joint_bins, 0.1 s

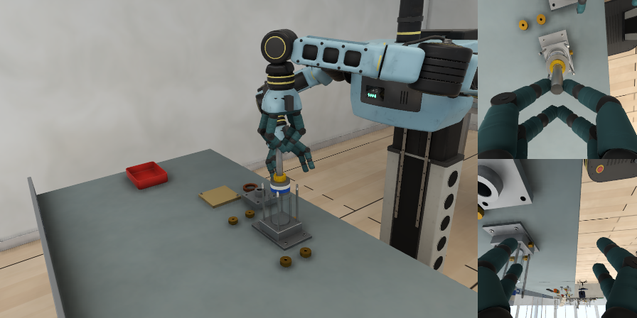R joints 36 59 -46 127 -97 68 61, 393 -105 105, 8 57 -82, -99 14 0, 93, tips 19 -55 131, 19 55 131, -19 55 131, -19 -54 131. L joints 101 10 -86 66 -83 99 -138, 527 15 248, 0 0 -100, -96 27 0, 10, tips 18 12 131, 19 -14 131, -19 -5 128, -19 6 128. Torso joints 715. Base. Camera 1025 622 530, -49 -79 -37, -83 55 -6

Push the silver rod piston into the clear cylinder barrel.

128 128 128 128 128 128 128 214 128 128 128 128 128 128 128 128 128 128 128 128 128 128 128 128 128 128 128 0 128 128 128 128 128 128 128 128 128 128 128 128 128 128 128 128
